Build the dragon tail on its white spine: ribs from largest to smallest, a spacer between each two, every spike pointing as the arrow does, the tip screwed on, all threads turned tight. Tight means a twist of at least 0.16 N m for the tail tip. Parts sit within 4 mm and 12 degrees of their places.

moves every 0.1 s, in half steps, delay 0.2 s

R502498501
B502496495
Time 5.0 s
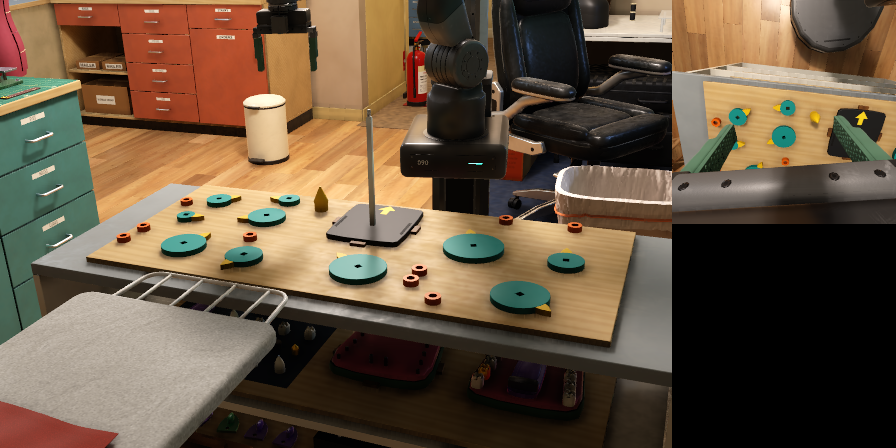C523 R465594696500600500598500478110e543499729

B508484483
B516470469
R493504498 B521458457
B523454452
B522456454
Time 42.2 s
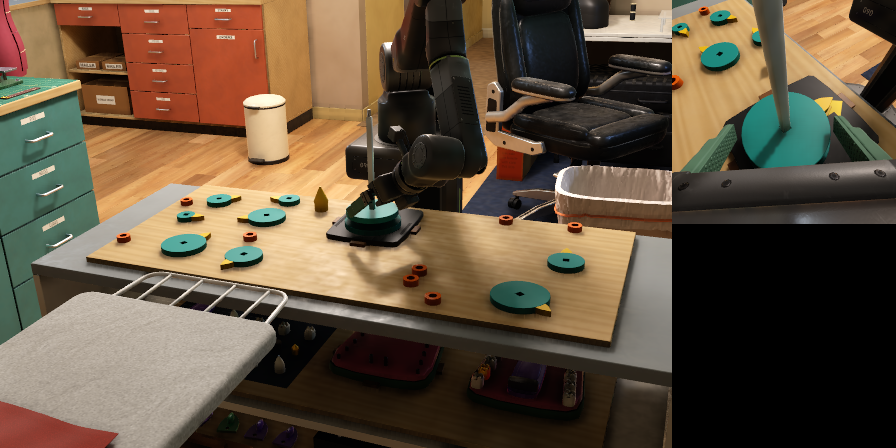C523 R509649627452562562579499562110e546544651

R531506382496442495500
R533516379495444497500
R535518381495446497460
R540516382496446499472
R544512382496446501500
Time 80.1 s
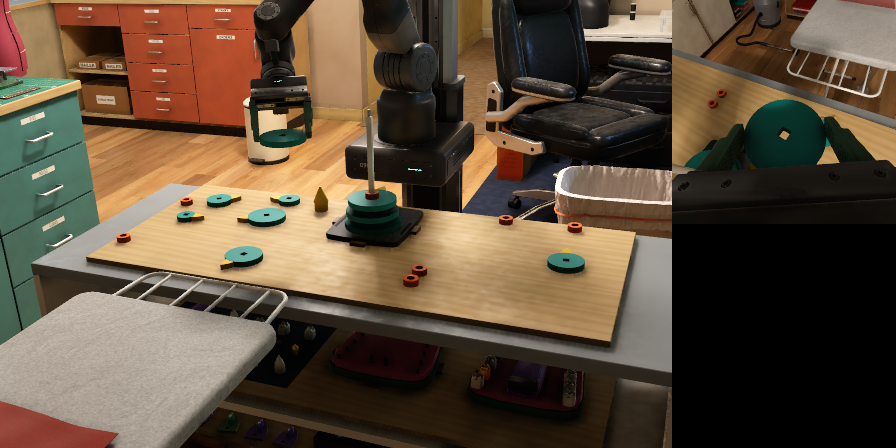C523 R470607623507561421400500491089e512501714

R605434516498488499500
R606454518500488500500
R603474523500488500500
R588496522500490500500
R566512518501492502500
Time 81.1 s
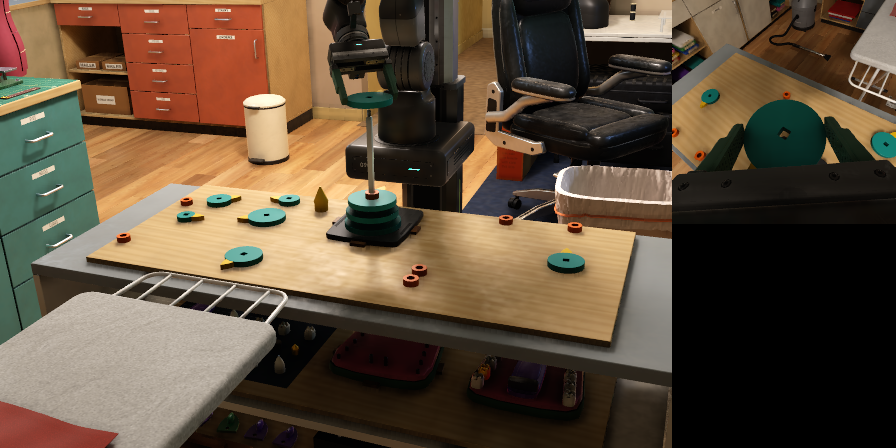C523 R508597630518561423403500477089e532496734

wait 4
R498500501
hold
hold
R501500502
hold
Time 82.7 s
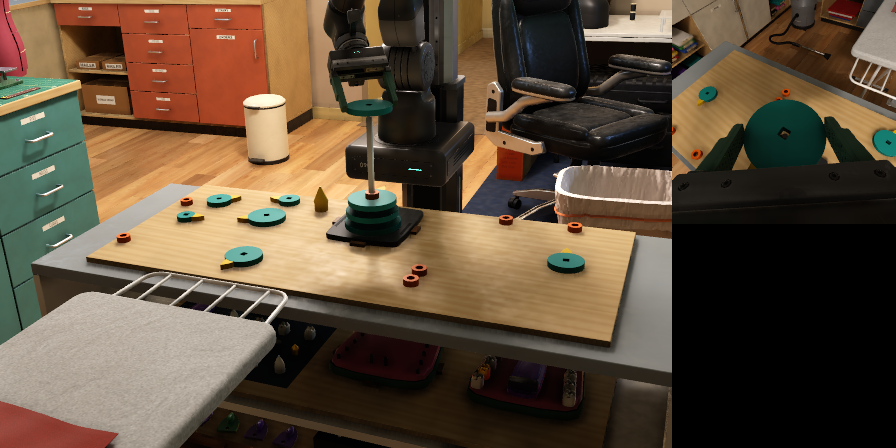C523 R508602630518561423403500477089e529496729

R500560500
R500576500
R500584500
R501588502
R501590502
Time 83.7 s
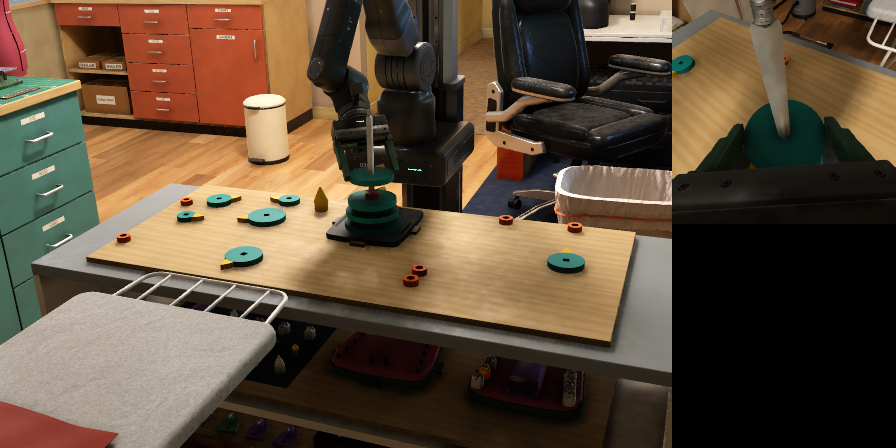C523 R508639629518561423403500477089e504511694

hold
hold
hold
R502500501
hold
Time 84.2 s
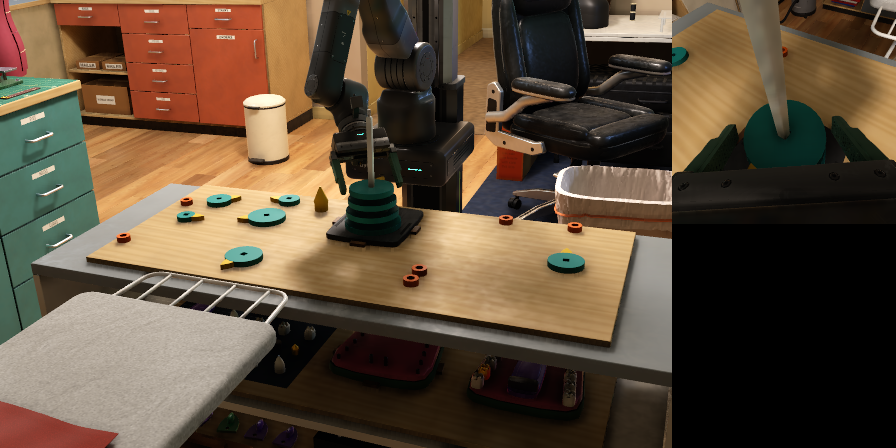C523 R508642629518561423403500477106e502513691

hold
R501498502
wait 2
R498490509
R498480521
R506466540498498501500
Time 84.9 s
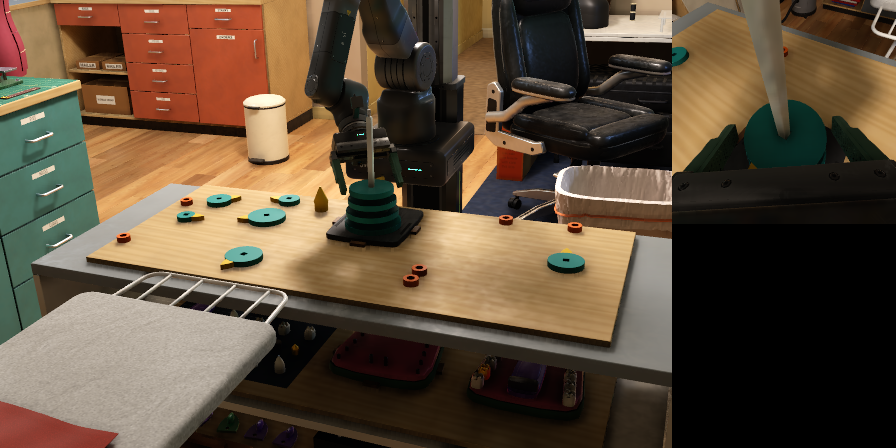C523 R507642630518561423403500477106e502513692

R521458554499496502460
R548462561499494504460
R576476559499488504460
R601496543501480502500
R613512522500474500460
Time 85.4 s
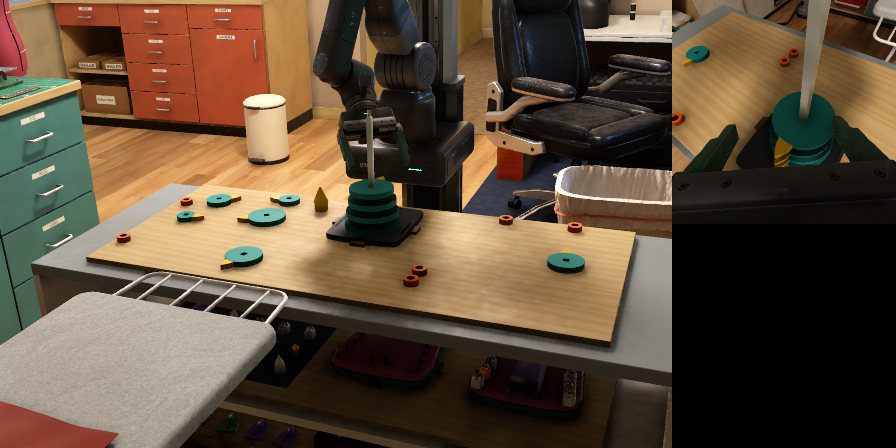C523 R517633643520561424404497472100e511504705

R617526500501470498465
R617538488501468498500
R615546480501468498500
R611550479501470498500
R604550479501472498500
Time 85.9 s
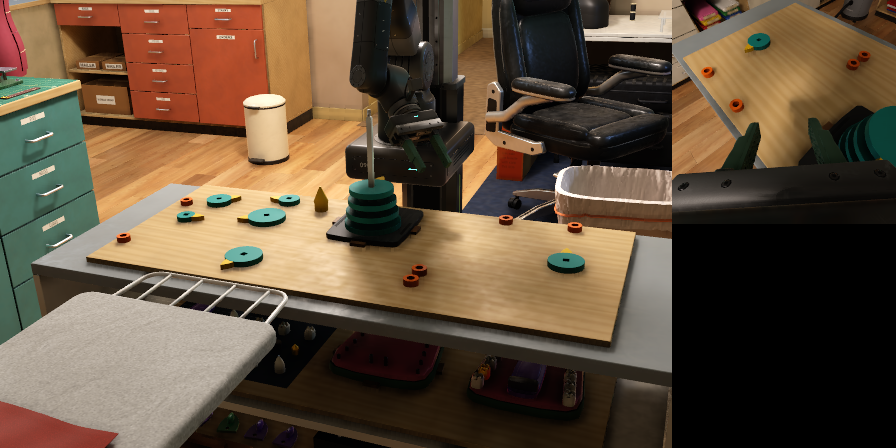C523 R547640643539562432414498449044e518510689

R597550481501474498500
R580544482501480498500
R560538484499486498500
R536528489499492498500
R519518492
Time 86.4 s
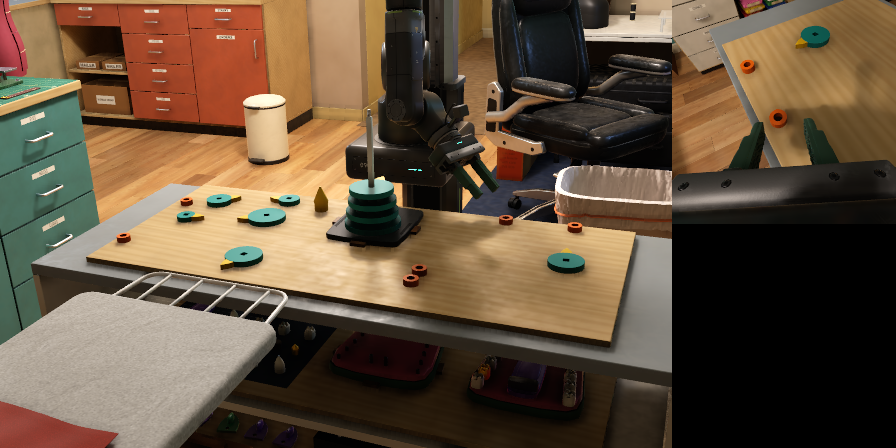C523 R570653637553562442426500433044e530522669

R507506496
hold
hold
hold
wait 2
R499498502
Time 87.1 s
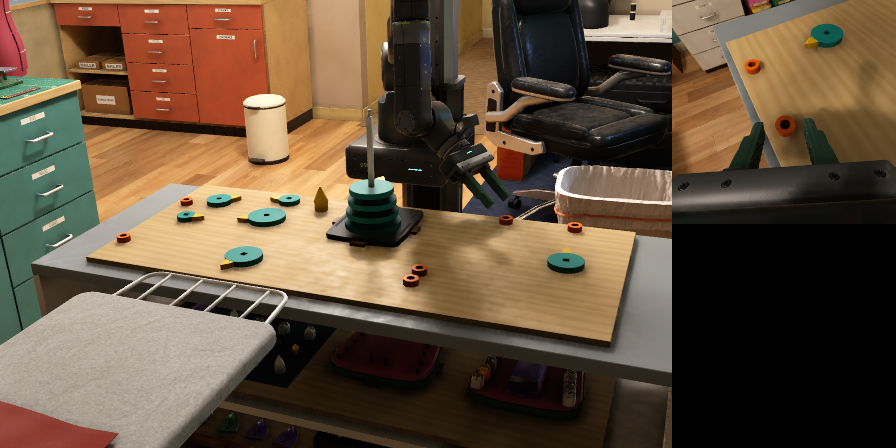C523 R573655636554562443427500431044e531525666

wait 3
R503508497
R510520491
R516530485
R518532484
R514526485
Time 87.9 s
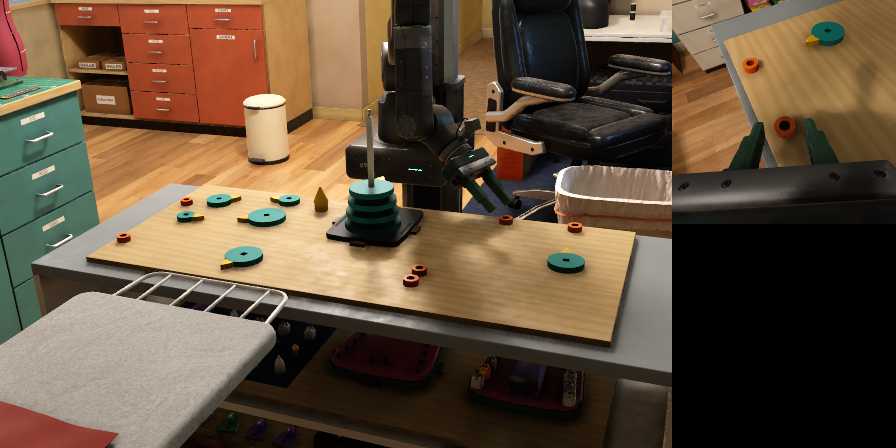C523 R575659634554562443427500431044e533529662

R510516491
R506508498
hold
hold
R498498501500500500460
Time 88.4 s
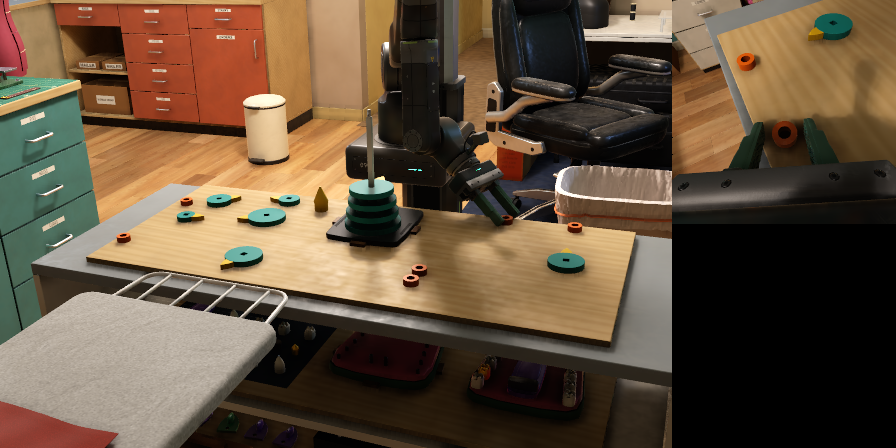C523 R577663631554562443427500431044e535534658

R498498501500500500460
R500498500498500501460
R501498502
hold
R499498502500500500471
hold
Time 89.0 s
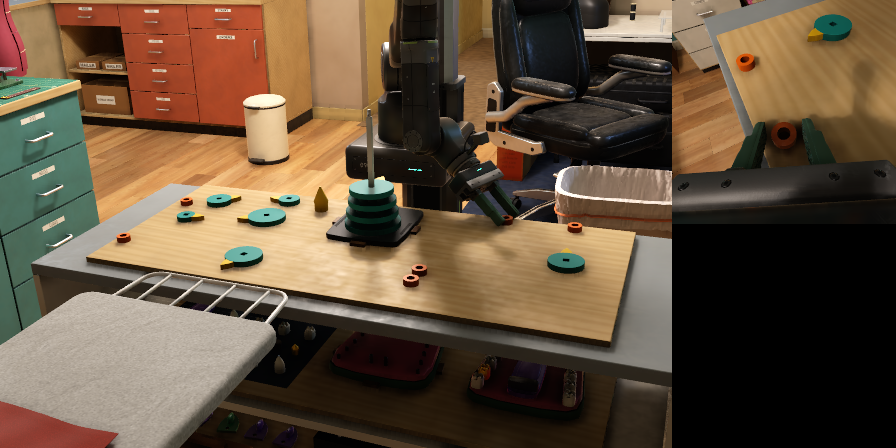C523 R577663631554562442427499431027e535534658

hold
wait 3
R501486502
R499468502
R487440504499498498500
R470416505499496498500
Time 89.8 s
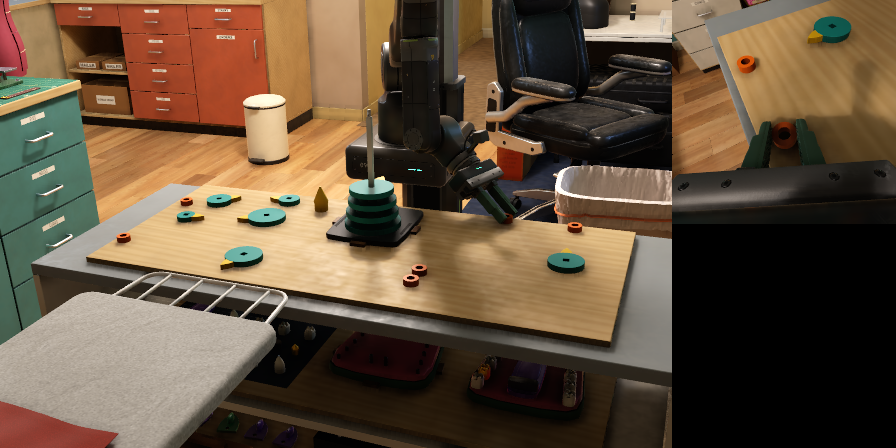C523 R577660631554562442427500431027e535530661

R447402505498494501500
R433398506498494501500
R426396503498496501500
R426396503498496501500
R426396503498494501500
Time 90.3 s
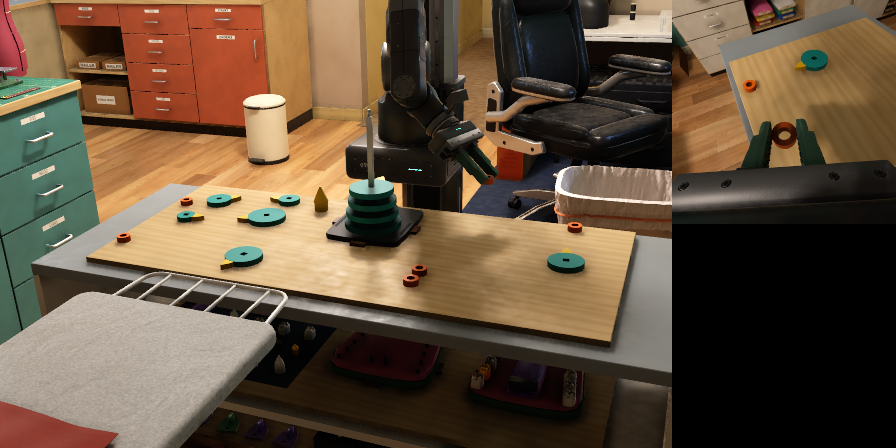C523 R563635632557560444430499428027e529508689

R425396502498494501500
R420400499499494502500
R416406498499496502500
R408412494500496500500
R403422490
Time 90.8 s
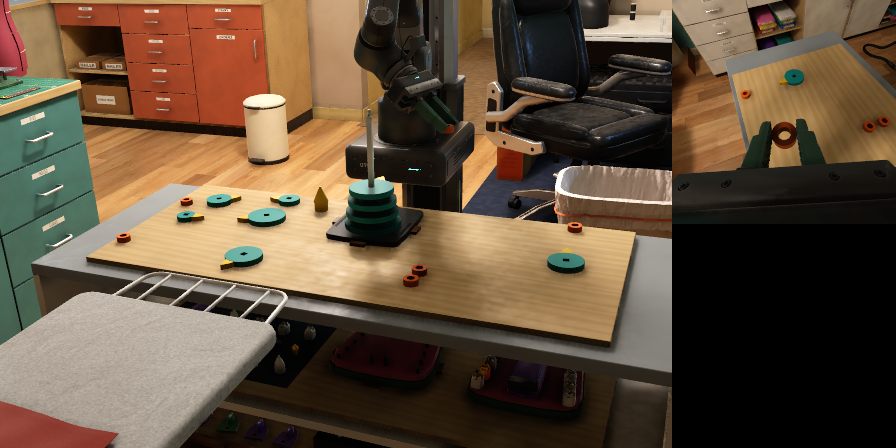C523 R542609633559560446434497425027e528498718

R396440487502496499500
R394460488502496501500
R405482491504496501500
R425500495
R453512497
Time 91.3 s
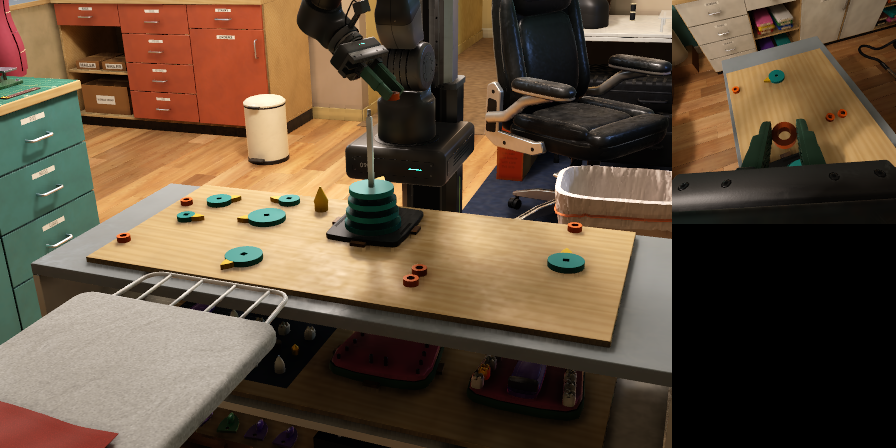C523 R515595631561561449437499423027e523498719

R477516499
R494510500
R501504502
hold
hold
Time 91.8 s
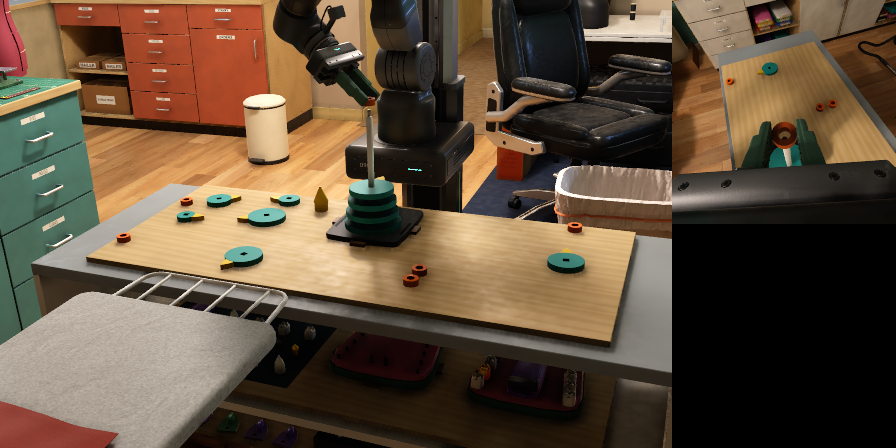C523 R508597630561561450437499423027e518500715

hold
hold
hold
R502500499
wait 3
R502506501
R502514501
R501520502
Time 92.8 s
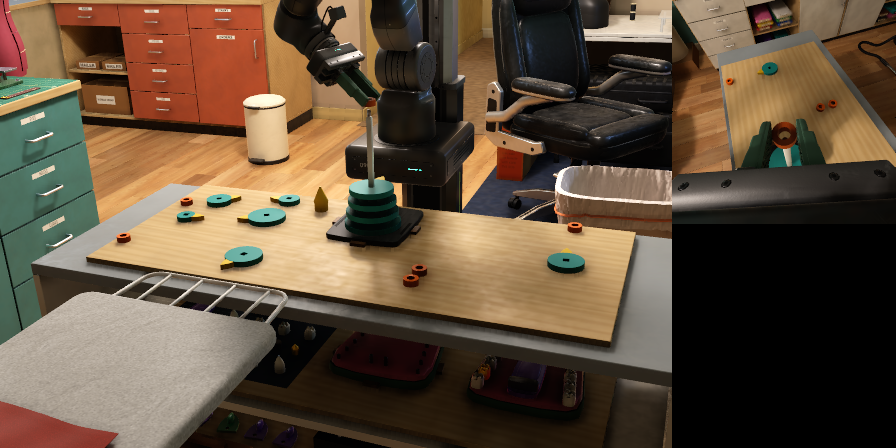C523 R509598630561561450437499423027e518500715

R501522502
R501524502
R501528502
R500542500
R500560500
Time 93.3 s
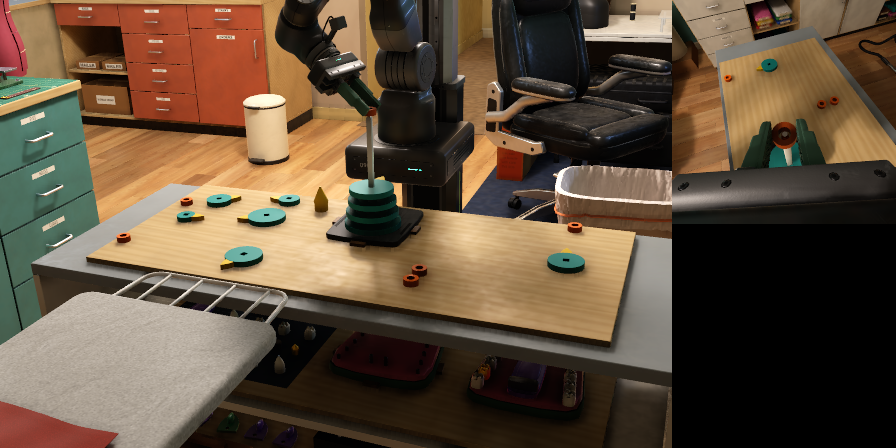C523 R509604630561561450437499422027e516501711

R501576502
R501582502
R502586501
R502584501
R501574502
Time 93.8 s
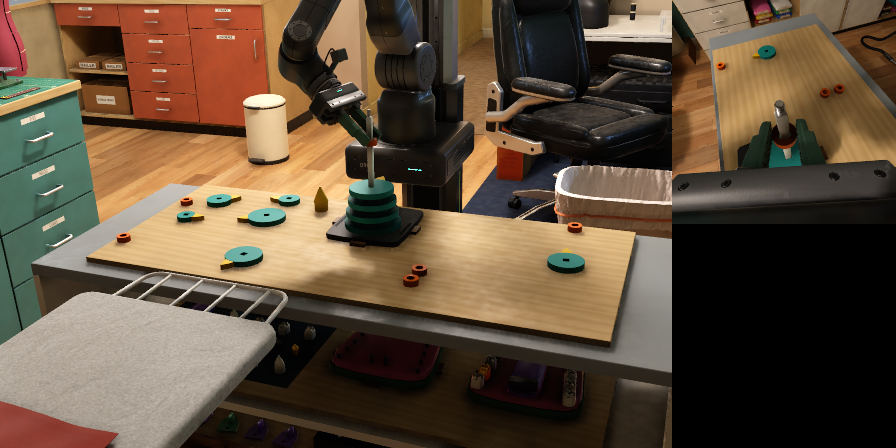C523 R509622630561561450437499422027e507509697

R501560502
R501540502
R501524502500500500517
R501510502
R501504502
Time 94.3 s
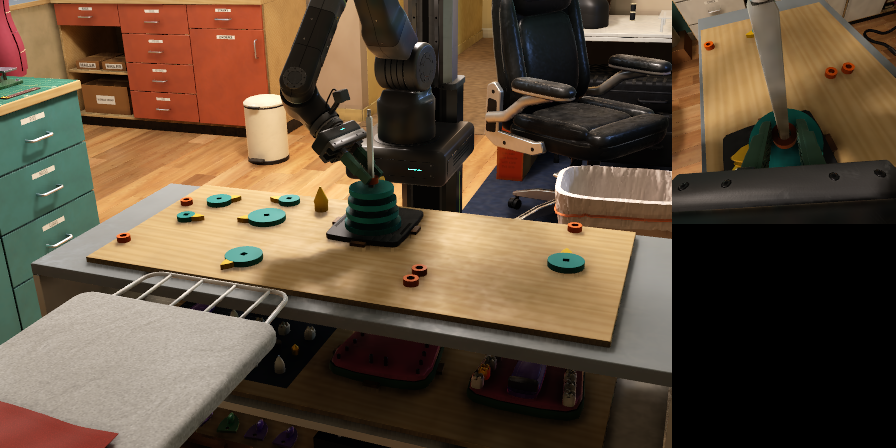C523 R509638630561561450437499422027e499516687

hold
hold
hold
hold
hold
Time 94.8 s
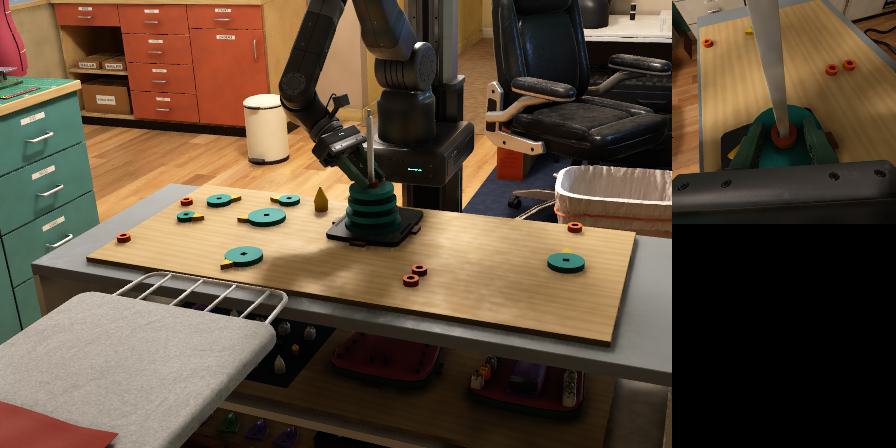C523 R509639630561561450437500422044e499517687

R494488508501500502540
R483480513501500502540
R460474520500500500533
R435476521
R410492521
R394512522
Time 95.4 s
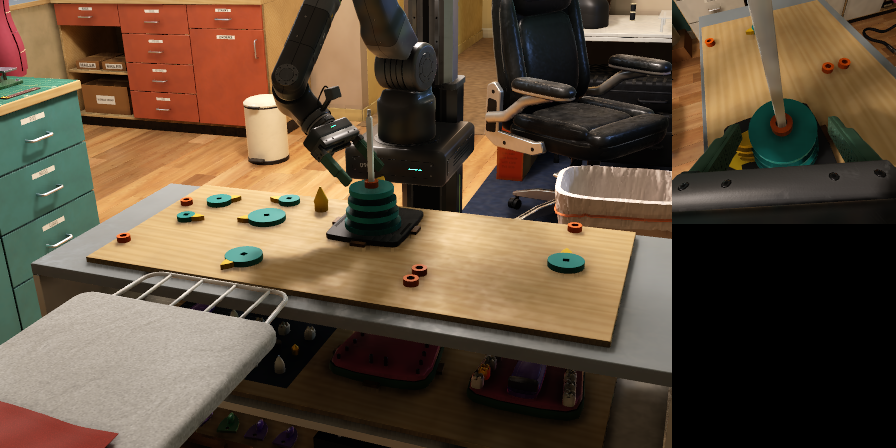C523 R500635634561562450437500423098e497515692

R385526528502500499500
R386532536
R392536543
R397540546
R402542550
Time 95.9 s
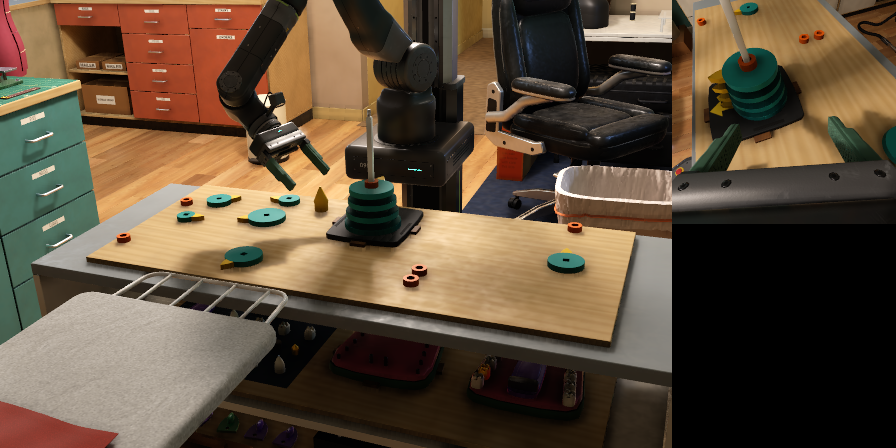C523 R471641642561562451437501422098e478524694

R409542550
R426538545
R446532535
R473524521
R492520507498500501500
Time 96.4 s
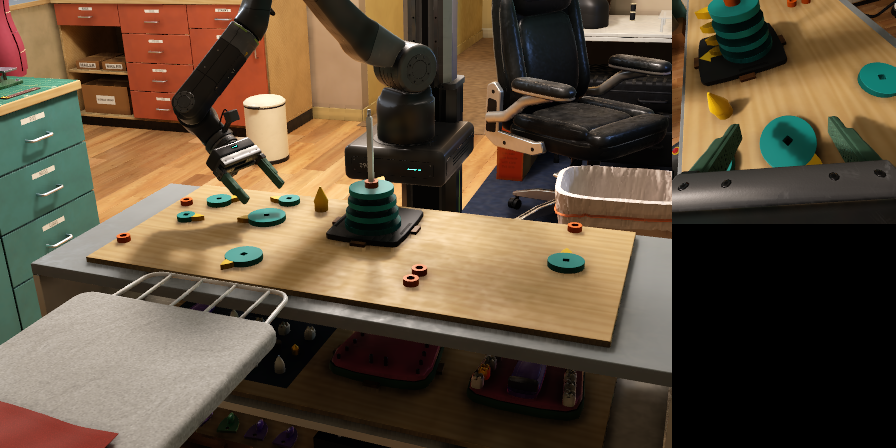C523 R448652655561562451437501422098e461536699

hold
R500502500
hold
R502498501
hold
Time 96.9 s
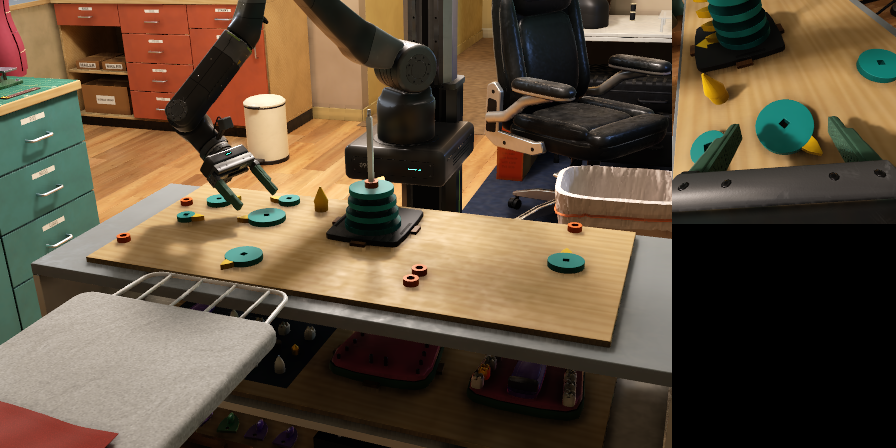C523 R447655656561561450437500422098e459539699

hold
hold
R504498501
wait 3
R507508496
R514518492
R523528485
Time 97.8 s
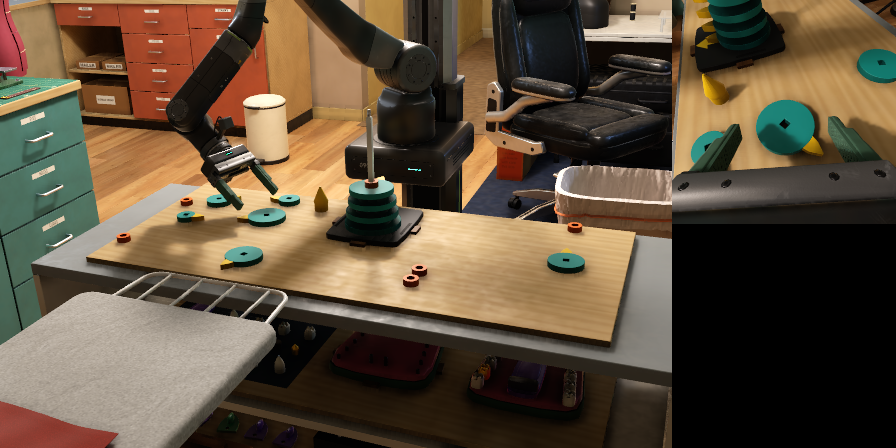C523 R447655655561561450437500422098e459539698

R525532484
R521526487
R514516492
R507508496
R504502499
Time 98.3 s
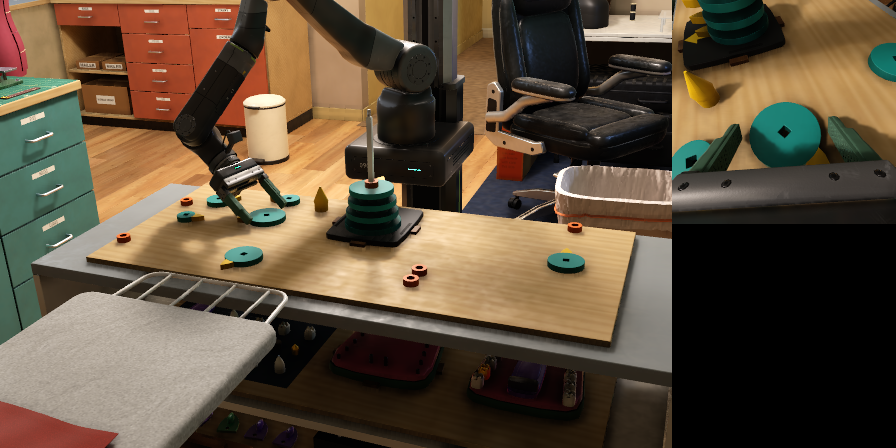C523 R452662652561561450437500422098e458543694

hold
R502498501500500500460
R502498501500500500460
R502498501500500500460
hold
R502500499
R502500499501500502460
R502500499501500502490
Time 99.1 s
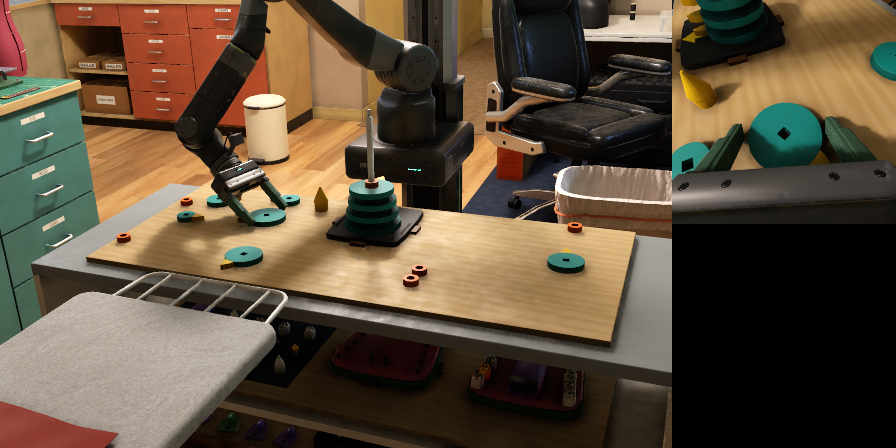C523 R452663651561561450437500422081e458543694

R502500499500500500490
R502500499500502500490
hold
hold
hold
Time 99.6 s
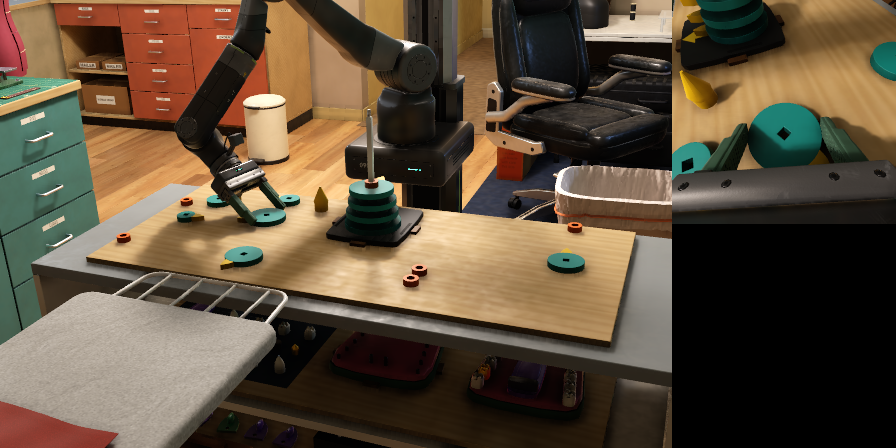C523 R452663651561561450437500423081e458543694

hold
R502486501
R504470501500496500500
R515454502499480502500
R525444501499462502500
R532446503499448502500
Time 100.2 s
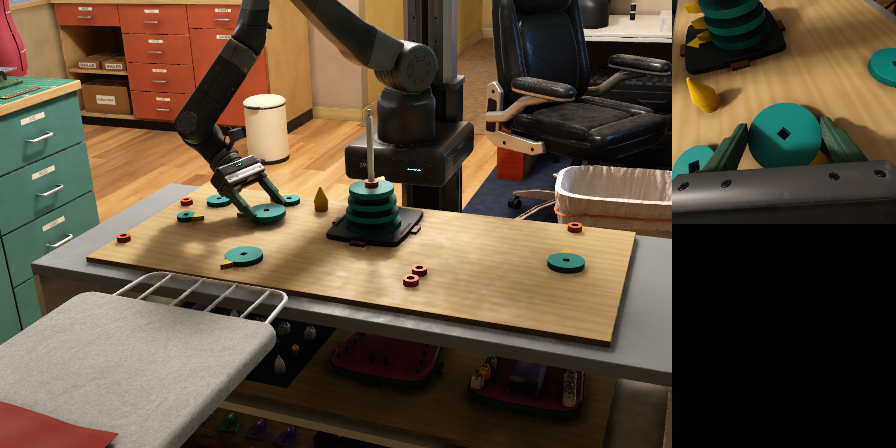C523 R453658651563562453441499419081e461539694

R533456507499438502500
R530462510499436502500
R528462510501436502500
R526462511501434502500
R526462511501434502500
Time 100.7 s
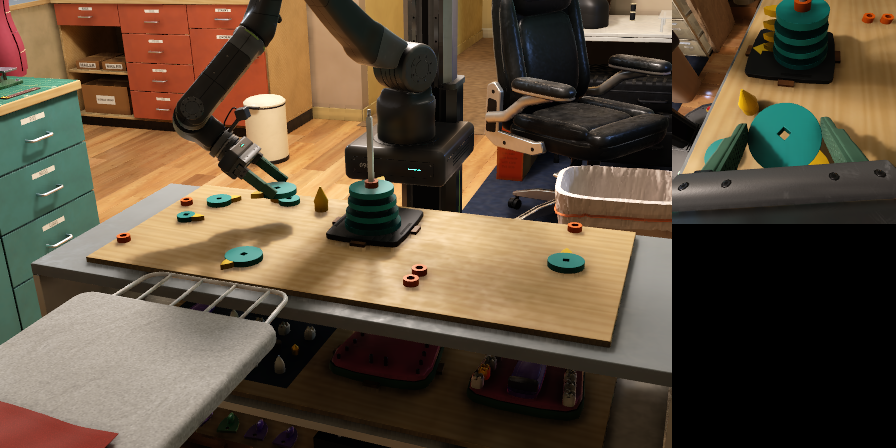C523 R461646653577563492492498400081e470537685

R526462509501436502500
R523462508501436504500
R522460504499434504500
R521460502499434502500
R521460502501436502500
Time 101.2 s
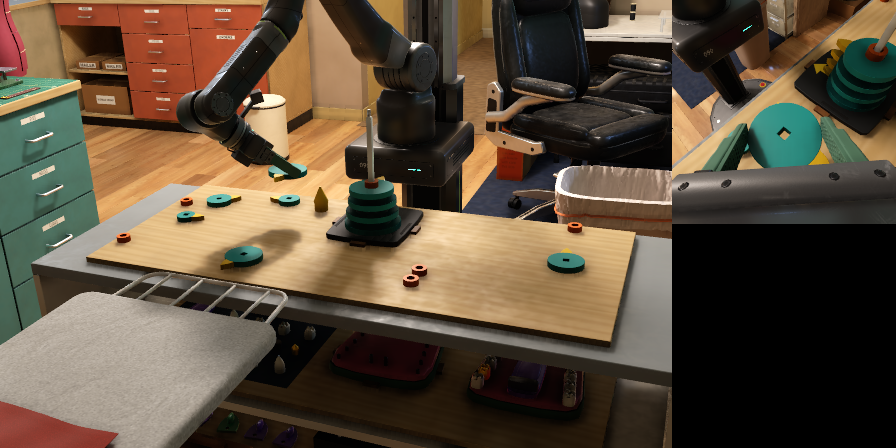C523 R467636654566565537550499414081e483534676

R519458501501436502500
R518456499501434502500
R516458497501434502500
R515456495501436502500
R512456492501436502500
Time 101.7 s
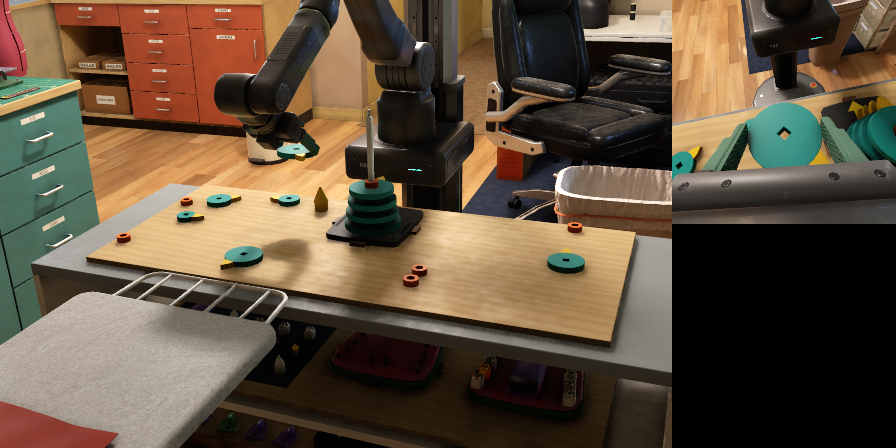C523 R471625654532566568591500458081e500529671

R512454490501436502500
R513454488502436501500
R517452487502436501500
R518454484502436501500
R521454481502436501500
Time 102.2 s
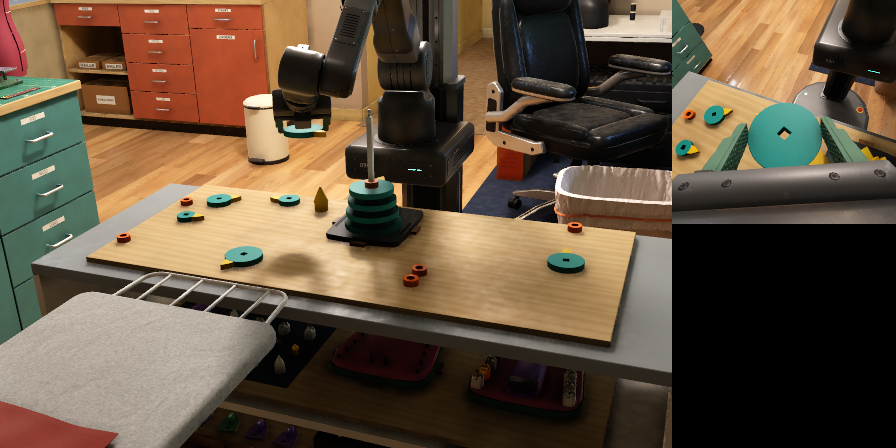C523 R475613650487565574599501517081e517521673

R525454478503436503500
R529456477503436503500
R530458476502434501500
R530462476502434501500
R532466476501436502500
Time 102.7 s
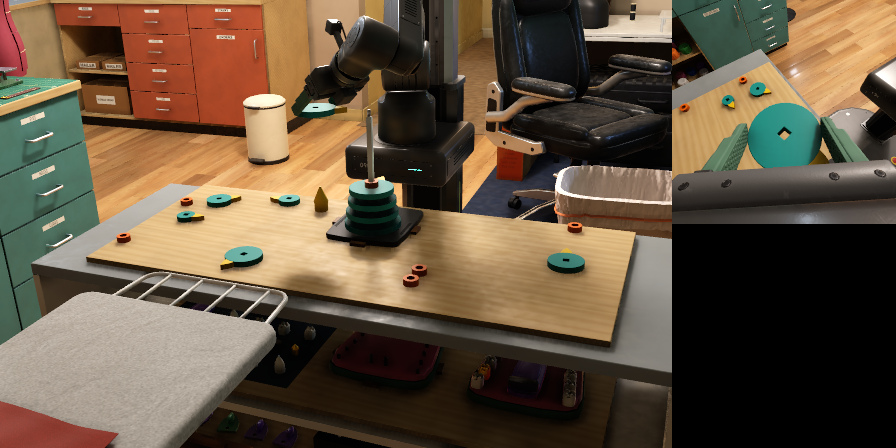C523 R482601644445563555571501570081e531511684

R536470473501436502500
R538474474501436502500
R543480475501436502500
R545486476500436500500
R547492477500438500500
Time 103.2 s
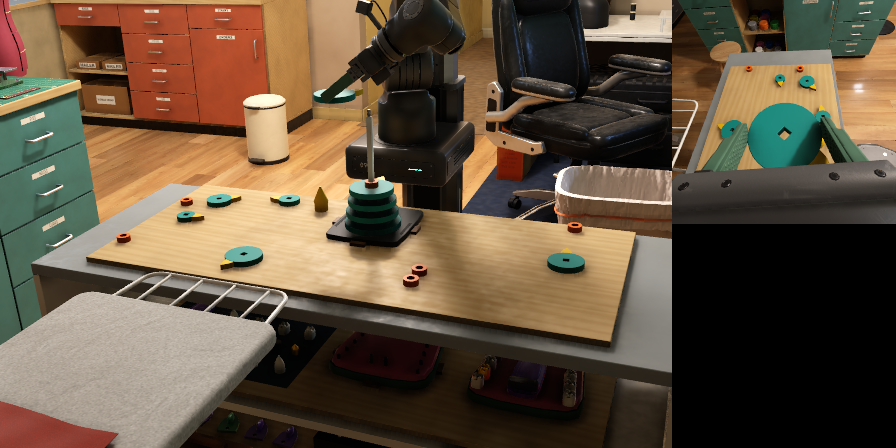C523 R492594636422561514519501598081e539503700

R549498481500440500500
R546506486500450500500
R539514492501460498500
R526520496501474498500
R512518498500486500500
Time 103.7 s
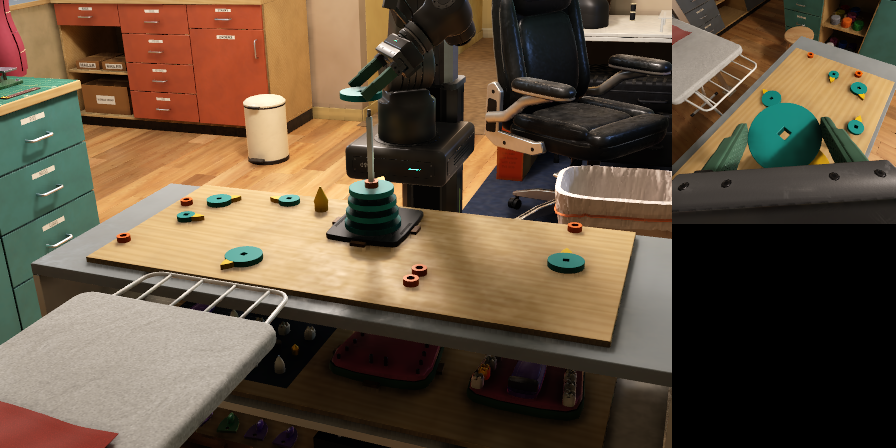C523 R504594631424561476470500595081e541499713

R504512501
hold
hold
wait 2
R498498501
R496498501
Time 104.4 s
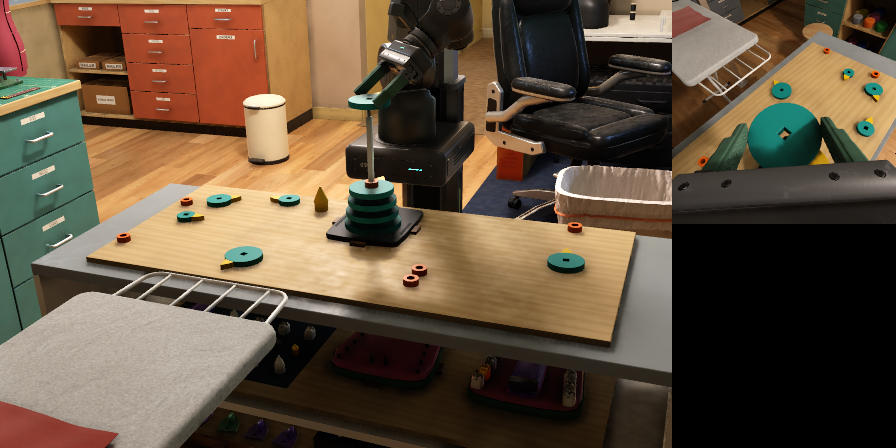C523 R506597631426561471464500593081e541499713

R494500502
R496500501
hold
hold
R501506502
R501512502
